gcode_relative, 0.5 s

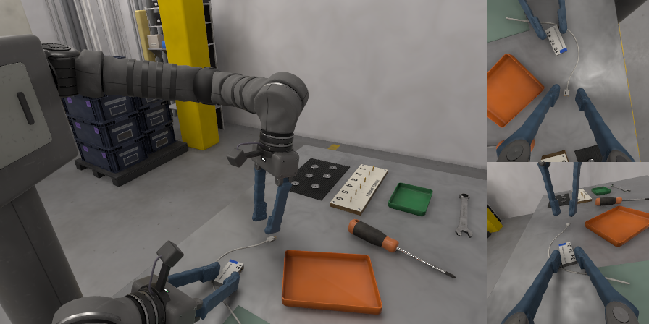R 479 -36 20, 40 81 -42, 90 -44 0, 30. L 547 90 58, -14 -11 -98, -62 78 0, 35. Camera 624 -430 458, -19 87 -44, 98 18 -8

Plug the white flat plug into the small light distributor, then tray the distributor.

T1 G91 G1 X-0.3 Y0.1 Z21.8 A0.0 B0.0 C0.0 S19.8
